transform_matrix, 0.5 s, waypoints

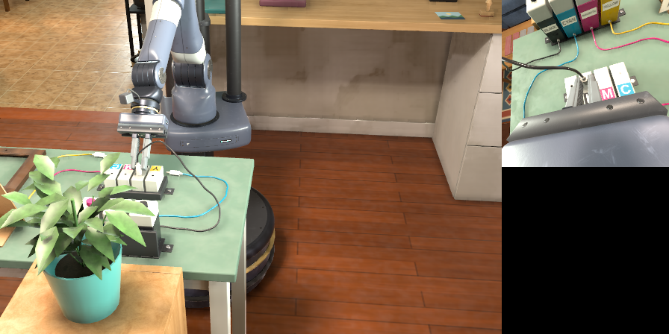R 611 -180 75, 69 -19 -70, -27 -96 -1, 12. Base. Camera 1804 -137 802, -83 16 -53, 18 98 0
matrix: 0.676 -0.270 0.686 0.611 -0.194 -0.963 -0.188 -0.180 0.711 -0.006 -0.703 0.075; gripper: 0.012
base: 0.000 0.000 0.000

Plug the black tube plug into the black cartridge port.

matrix: 0.686 -0.270 0.675 0.610 -0.198 -0.963 -0.184 -0.180 0.700 -0.007 -0.714 0.064; gripper: 0.000
